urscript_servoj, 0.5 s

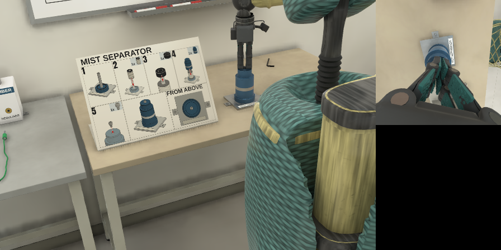R joints 128 40 65 108 117 84 -4, 676 -136 150, 1 0 -100, -90 44 -1, 3. Torso joints 421. Base. Camera -585 515 700, 83 -27 -49, -35 -94 -6
servoj([2.2423, 0.7042, 1.1431, 1.8873, 2.0471, 1.4630, -0.0725])
rq_move(248)
set_torso([0.421])
set_base([0.000, 0.000, 0.0000])

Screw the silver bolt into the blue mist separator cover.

servoj([2.3562, 0.6551, 0.9888, 1.8878, 2.1305, 1.3668, 0.9592])
rq_move(255)
set_base([0.000, 0.000, -0.0001])
